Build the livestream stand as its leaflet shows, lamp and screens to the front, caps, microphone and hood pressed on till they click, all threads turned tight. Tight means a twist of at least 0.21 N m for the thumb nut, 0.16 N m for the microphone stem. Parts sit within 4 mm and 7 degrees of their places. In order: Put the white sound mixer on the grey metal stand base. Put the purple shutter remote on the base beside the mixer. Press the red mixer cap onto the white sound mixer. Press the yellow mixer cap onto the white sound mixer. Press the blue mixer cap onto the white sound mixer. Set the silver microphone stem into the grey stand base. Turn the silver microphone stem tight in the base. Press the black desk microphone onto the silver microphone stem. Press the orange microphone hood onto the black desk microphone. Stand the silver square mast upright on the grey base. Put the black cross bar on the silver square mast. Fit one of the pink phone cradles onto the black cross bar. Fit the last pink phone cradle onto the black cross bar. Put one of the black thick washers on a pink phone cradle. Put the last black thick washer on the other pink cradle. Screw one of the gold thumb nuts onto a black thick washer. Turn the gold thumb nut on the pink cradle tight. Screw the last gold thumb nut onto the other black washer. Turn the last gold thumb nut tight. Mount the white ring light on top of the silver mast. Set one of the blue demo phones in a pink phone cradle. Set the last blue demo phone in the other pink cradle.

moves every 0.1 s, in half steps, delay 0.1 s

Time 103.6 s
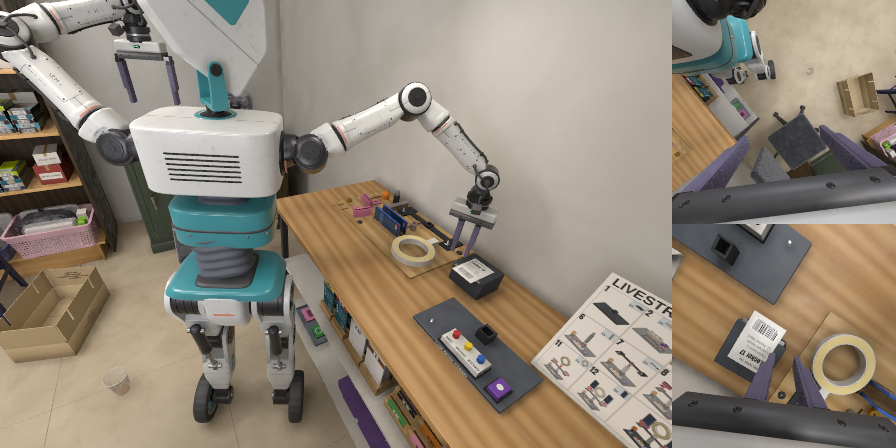C534 R613653447500600499419501558033e555543464 L354565510500600500400500496128e315520454

L500500500 B500500567
B500500559
B500500551
R500500497 B500500542
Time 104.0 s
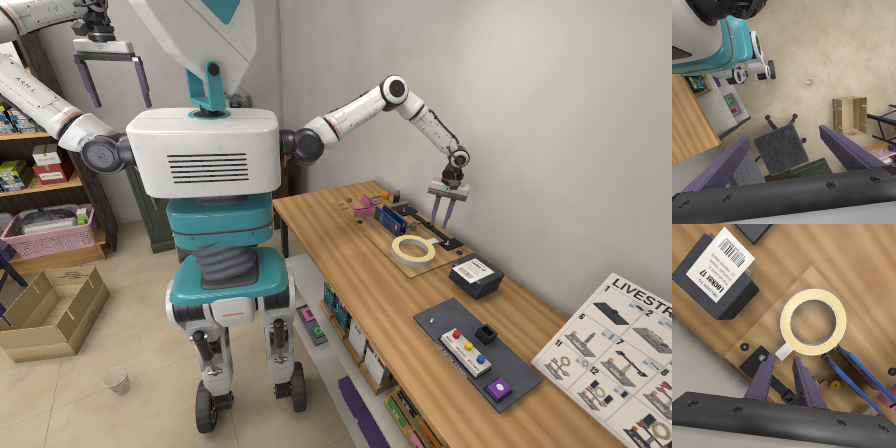C534 R605653483500600499409501541033e545543489 L340565494500600500403500476128e312520429

B500500531
L501500502 B500500519
R502500499 B500500508
hold
